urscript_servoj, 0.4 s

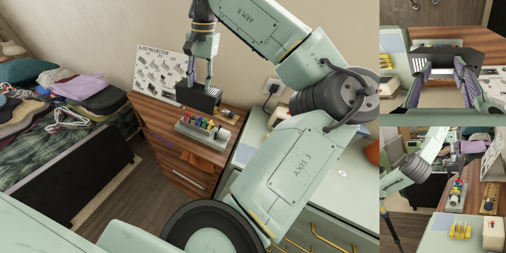R joints 34 116 -62 91 -61 114 -98, 646 140 1100, 0 0 -100, 21 98 1, 49. Torso joints 591. Camera 231 27 1321, 65 24 -72, 34 -94 0
servoj([0.5942, 2.0258, -1.0889, 1.5856, -1.0618, 1.9879, -1.7155])
rq_move(150)
set_torso([0.591])

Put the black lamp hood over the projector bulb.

servoj([0.6134, 1.9785, -1.1164, 1.6621, -1.0848, 1.9441, -1.7018])
rq_move(170)
